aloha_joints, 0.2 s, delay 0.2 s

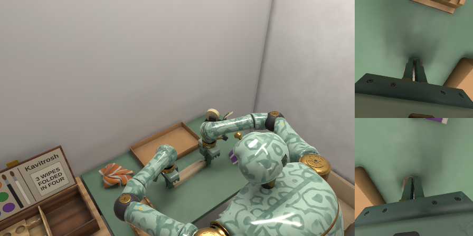R joints 100 31 -93 94 117 -101 5, 547 -133 17, 0 1 -100, -100 0 0, 5. L joints 99 27 -91 93 117 -104 9, 544 102 16, 0 -1 -100, 100 0 0, 7. Torso joints 201. Base. Camera -163 510 1087, 64 -43 -64, -58 -81 -4
[1.722, 0.465, -1.592, 1.620, 2.037, -1.810, 0.159, 0.06, 1.751, 0.545, -1.629, 1.646, 2.047, -1.767, 0.084, 0.04, 0.201, 0.000, 0.000, 0.000]

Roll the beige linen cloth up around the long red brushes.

[1.718, 0.463, -1.594, 1.615, 2.036, -1.809, 0.156, 0.05, 1.749, 0.543, -1.629, 1.641, 2.047, -1.767, 0.082, 0.05, 0.201, 0.000, 0.000, 0.000]
